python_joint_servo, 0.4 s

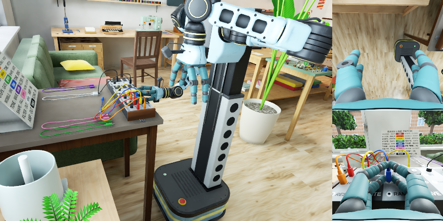R joints -44 0 -21 102 21 41 59, 344 -120 76, 100 0 8, 0 -100 -1, 0, tips 18 -4 129, 19 7 130, -19 14 131, -19 -9 130. L joints 90 88 -78 123 -83 101 -55, 366 363 291, 0 0 -100, 0 -100 0, 112, tips 19 66 131, 19 -66 131, -19 -66 131, -19 66 131. Torso joints 758. Base. Camera 699 867 525, -42 -79 -46, -90 43 8
right.servo_j([-0.773, 0.005, -0.358, 1.779, 0.370, 0.710, 1.025])
right.gripper.move(0.000)
right.move_thumb(0.018, -0.004, 0.129)
right.move_index(0.019, 0.007, 0.130)
right.move_middle(-0.019, 0.014, 0.131)
right.move_ring(-0.019, -0.009, 0.130)
left.servo_j([1.573, 1.538, -1.353, 2.139, -1.451, 1.757, -0.958])
left.gripper.move(0.112)
left.move_thumb(0.019, 0.066, 0.131)
left.move_index(0.019, -0.066, 0.131)
left.move_middle(-0.019, -0.066, 0.131)
left.move_ring(-0.019, 0.066, 0.131)
torso.move(0.758)
base.move(0.000, 0.000, 0.000)

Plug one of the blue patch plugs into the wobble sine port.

right.servo_j([-0.812, -0.007, -0.350, 1.837, 0.379, 0.645, 0.999])
right.gripper.move(0.019)
right.move_thumb(0.018, -0.017, 0.131)
right.move_index(0.019, 0.017, 0.131)
right.move_middle(-0.019, 0.018, 0.132)
right.move_ring(-0.019, -0.020, 0.131)
left.servo_j([1.574, 1.538, -1.353, 2.139, -1.450, 1.758, -0.959])
